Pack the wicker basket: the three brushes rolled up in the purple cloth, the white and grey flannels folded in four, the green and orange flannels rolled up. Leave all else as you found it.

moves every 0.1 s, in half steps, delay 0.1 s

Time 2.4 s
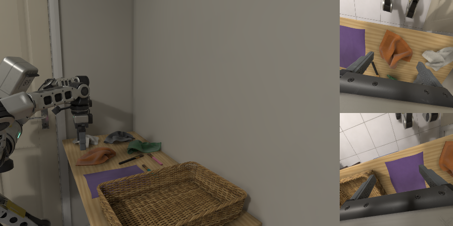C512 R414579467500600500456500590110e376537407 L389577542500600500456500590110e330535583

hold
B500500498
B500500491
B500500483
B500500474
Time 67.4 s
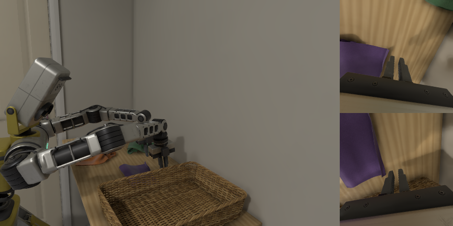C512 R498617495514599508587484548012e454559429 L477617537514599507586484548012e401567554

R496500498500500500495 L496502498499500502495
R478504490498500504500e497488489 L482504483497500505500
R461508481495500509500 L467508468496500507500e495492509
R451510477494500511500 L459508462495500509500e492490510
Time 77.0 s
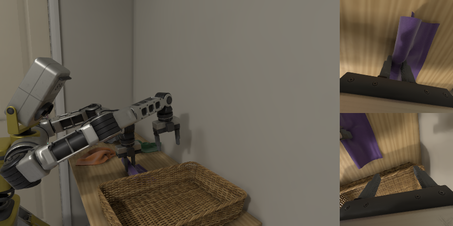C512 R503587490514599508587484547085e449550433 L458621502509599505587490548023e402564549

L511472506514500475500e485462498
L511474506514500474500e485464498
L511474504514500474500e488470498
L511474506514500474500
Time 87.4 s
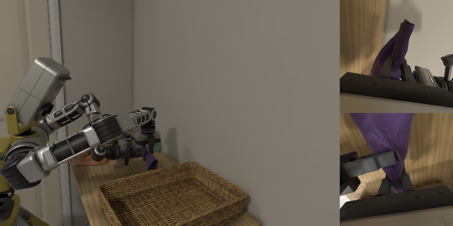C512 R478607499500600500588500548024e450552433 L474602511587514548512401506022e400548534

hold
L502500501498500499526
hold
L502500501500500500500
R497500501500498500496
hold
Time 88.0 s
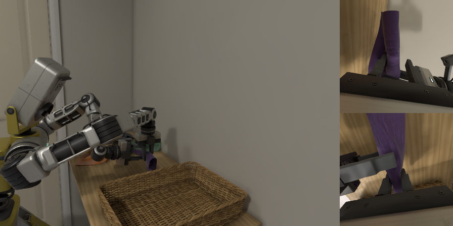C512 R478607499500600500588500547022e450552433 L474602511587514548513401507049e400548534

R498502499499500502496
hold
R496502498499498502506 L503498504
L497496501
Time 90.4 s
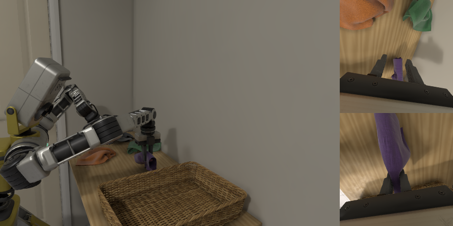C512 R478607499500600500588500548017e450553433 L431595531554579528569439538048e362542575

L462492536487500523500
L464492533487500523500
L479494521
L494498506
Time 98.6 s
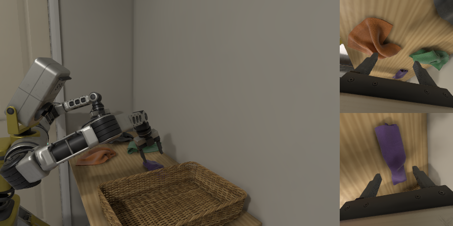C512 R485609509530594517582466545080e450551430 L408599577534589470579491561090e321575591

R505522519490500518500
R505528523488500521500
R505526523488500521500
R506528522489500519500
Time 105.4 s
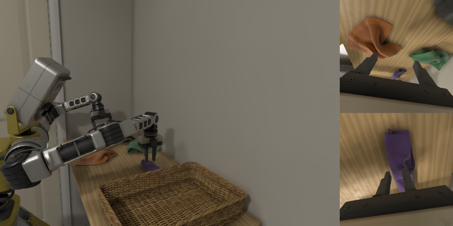C512 R480616514500600500588500548029e449562449 L408599577534589470579491561090e321575591

hold
R500500500500500500497
hold
R500500500500500500497
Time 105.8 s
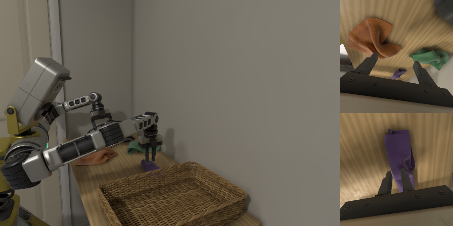C512 R480616514500600500588500548023e449562449 L408599577534589470579491561090e321575591

hold
R500500500500500500497
hold
R500500500500500500497
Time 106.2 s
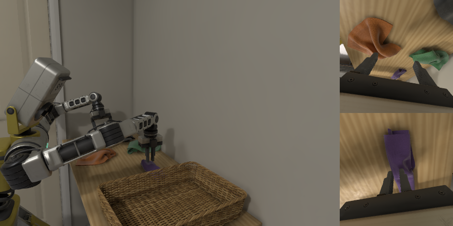C512 R480616514500600500588500548017e449562449 L408599577534589470579491561090e321575591

hold
R500500500500500500497
hold
R500500500500500500497
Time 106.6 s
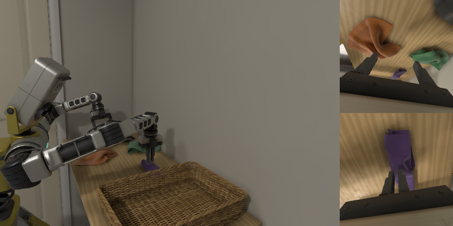C512 R480616514500600500588500548011e449562449 L408599577534589470579491561090e321575591

hold
R500500500500500500497
R504502500500500500540
R513502501500500500540
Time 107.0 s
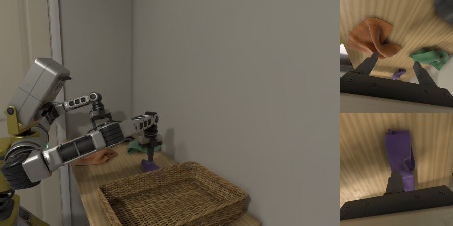C512 R480616514500600500588500548000e449562449 L408599577534589470579491561090e321575591

R518502501501500498540
R520504502501500498540
R520504502501500498540
R517504502500500500526
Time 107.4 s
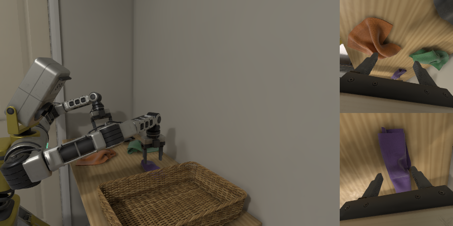C512 R484616514501600501588499548082e448563451 L408599577534589470579491561090e321575591

R515512502
R513528501
R509540500
R507544499
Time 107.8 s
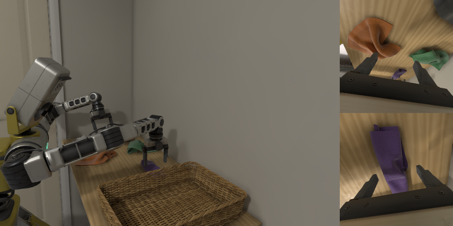C512 R487621515501600501588499548098e448567453 L408599577534589470579491561090e321575591

R507540499
R504532500
R500522500501502498488
R496510498
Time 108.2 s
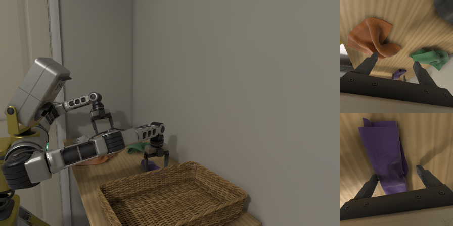C512 R488628515501600501588499548098e449571454 L408599577534589470579491561090e321575591

R495502497500500500485
R495500497
R495500497500500500489
R496498498
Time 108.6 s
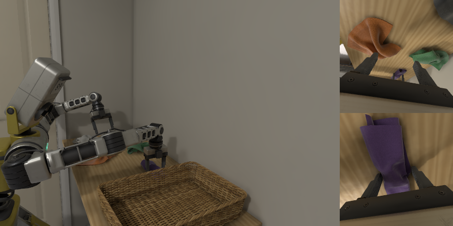C512 R487629514501600501588498548064e450571452 L408599577534589470579491561090e321575591

R495500497500500500490
R495500497500500500490
R495500497500500500490
R495500497500500500490
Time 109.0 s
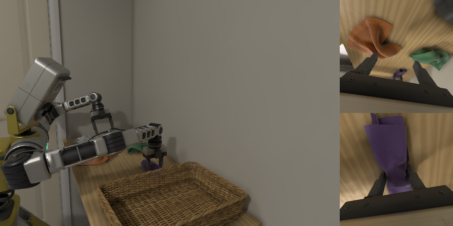C512 R486629513502600501588498548044e450570450 L408599577534589470579491561090e321575591

R496500498500500500494
hold
hold
R500502500500500500490
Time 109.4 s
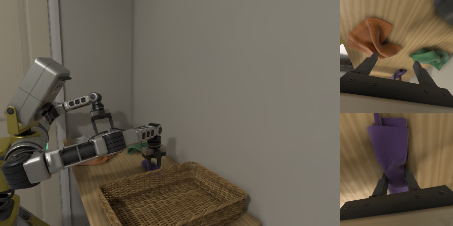C512 R486629513502600501588498548039e451569449 L408599577534589470579491561090e321575591

R500502500500500500490
R496500500500500500490
R500500500500500500490
R502500501500500500490
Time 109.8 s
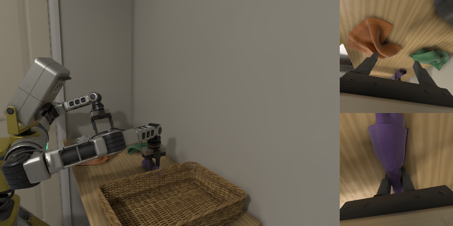C512 R485629513502600501588498548020e451569449 L408599577534589470579491561090e321575591

R500500500499500502490
R500500500499500502491
R500500500500500500492
R499500502500500500492
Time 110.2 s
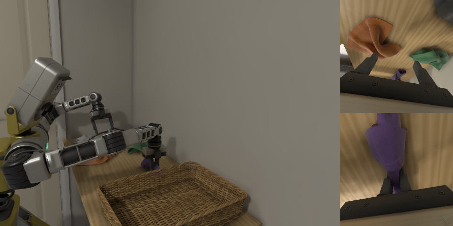C512 R486629513501600501588499547017e451570450 L408599577534589470579491561090e321575591

R500500500
hold
hold
R500494500500498500500
R500490500
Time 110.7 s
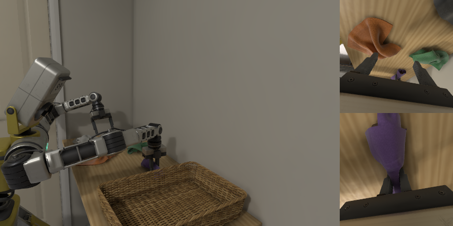C512 R486629513501600501588498547017e451570450 L408599577534589470579491561090e321575591

R500486500
R498482499
R492470498
R487460495499500502500
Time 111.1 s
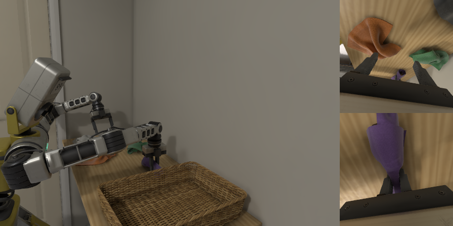C512 R486626513501600501588498548017e450568449 L408599577534589470579491561090e321575591

R484456491
R484458491499500502500
R475478486
R466500483
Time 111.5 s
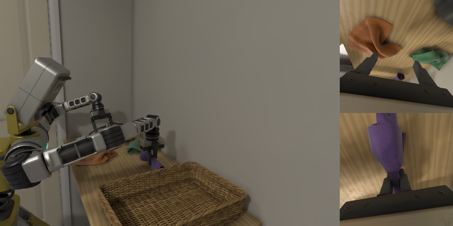C512 R482618512501600500588499548017e450563447 L408599577534589470579491561090e321575591

R463512480
R463512480501500503500
R462512481e504486468
R462512481
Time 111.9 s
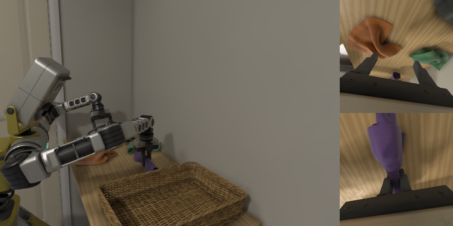C512 R475619508500600500587500548017e452560439 L408599577534589470579491561090e321575591

R461516481
R461522481
R461524481
R461522481
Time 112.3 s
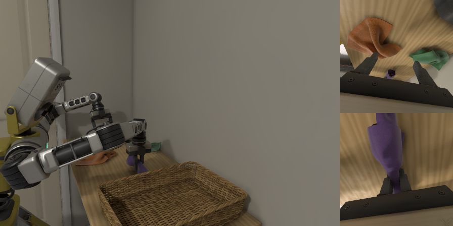C512 R466622503500600500587500548017e453558433 L408599577534589470579491561090e321575591

R468518484
R477514487
R482512490
R484510491
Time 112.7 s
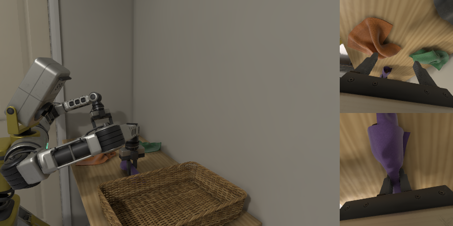C512 R459627500500600500588500548017e453558429 L408599577534589470579491561090e321575591

R489506494
hold
hold
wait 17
R498502499498500499500
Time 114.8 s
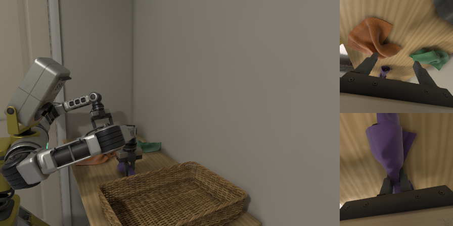C512 R457628499500600500588500548017e454558428 L408599577534589470579491561090e321575591

R498506499498500499510
R498504499500500500509
R500502500500502500508
hold
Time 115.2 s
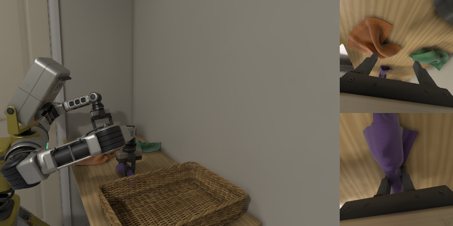C512 R457629498500600500588500548026e454559428 L408599577534589470579491561090e321575591

hold
hold
R500500500500500500509
hold
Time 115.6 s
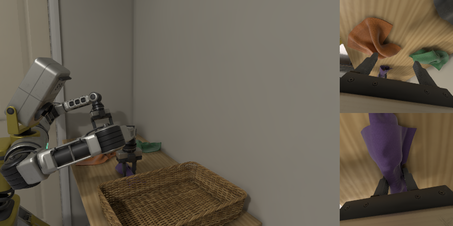C512 R457629498500600500588500548043e454559428 L408599577534589470579491561090e321575591

R500500500500500500509
hold
R500500500500500500509
hold
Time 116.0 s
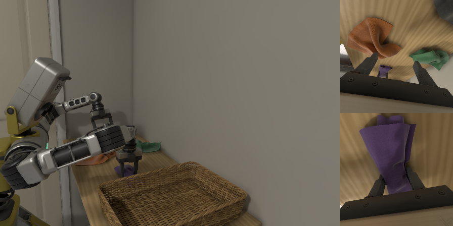C512 R457629498500600500588500548061e454559428 L408599577534589470579491561090e321575591

R500498500 L504500497500500500496
R500488500 L522502480504502505500
R500476500 L541502463510504508500
R502472501 L550502455511504509496
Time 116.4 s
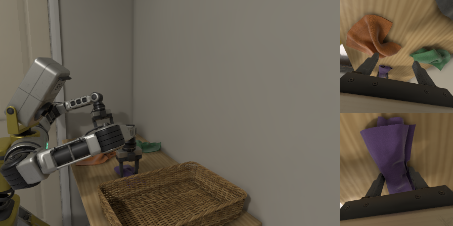C512 R457627499500600500588500548062e453558428 L411599574532590472579491560086e324574591

R502470501 L550502455511504509500
R500470500 L552504456509504509496
R500470500 L552504456509504509500e570462489
R502472501 L552502456511504509496
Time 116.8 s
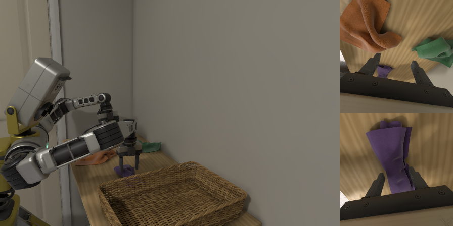C512 R457621499500600500588500548062e452556428 L422600564524594478582492557078e338566591

R505472498500498500468 L550502455511504509500
R525476488 L553508454510504510496
R546480479 L557514451510504510500
R557484472 L559518448512504511496e585476458
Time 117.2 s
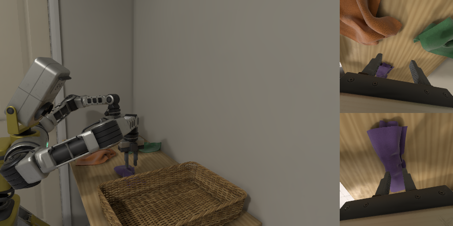C512 R461615497500600500588500548030e452554426 L434601554516598485584494553070e355559587

R557484472e501498482 L556518449512504511500e584476451
R557484472 L556516449512504511496
R558482473 L556518449512504511500
R558484473 L558518450512504511496
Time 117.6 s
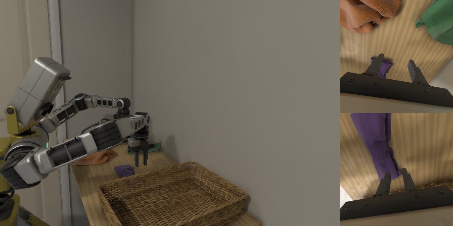C512 R473611491500600500588500548030e452554422 L446605543507600494586497550062e374555576

R553484474 L553516454510504510500
R532490483 L533508470506504506496
L510502490
L500500500500500500496
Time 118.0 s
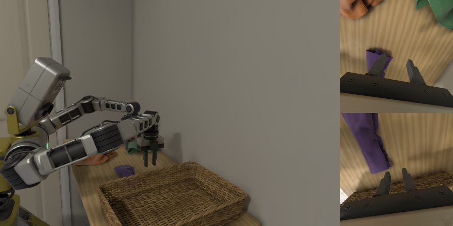C512 R482609487500600500588500548030e453555421 L455608534500600500588500548054e389555564

L499500502
L500500500500500500496
hold
L502500501500500500496
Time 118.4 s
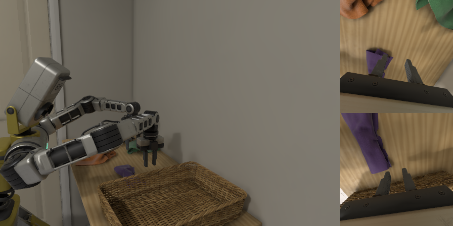C512 R482609487500600500588500548030e453555421 L455608534500600500588500548046e389556564

L502500501
L500500500500500500496
hold
L500500500500500500496
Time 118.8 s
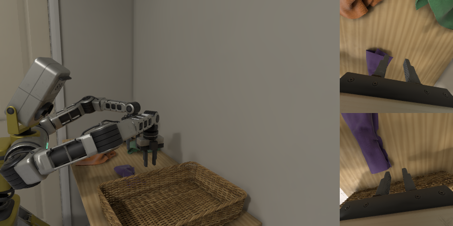C512 R482609487500600500588500548030e453555421 L455608534500600500588500548038e389556564

L500500500
L500500500500500500496
R498508499500500500494 L503508495500500500490
R495522497 L508524482e511502488
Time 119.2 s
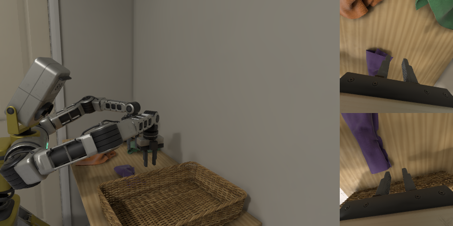C512 R482609487500600500588500548030e453555421 L455608534500600500588500548024e389556564

R491532495500502500500 L514536471
R491534495 L515538469
R489536494 L514538471
R489536496 L514538471
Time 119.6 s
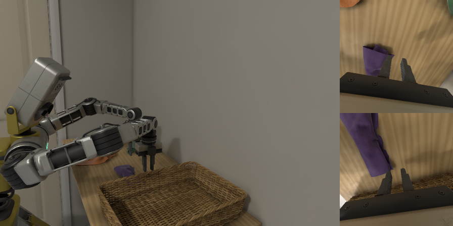C512 R480615486500600500588500548024e454557419 L458615529500600500588500548024e393558561

R492532498 L512536475
R496530498 L506534485
R498530499 L503532495
R500528500 L502530496
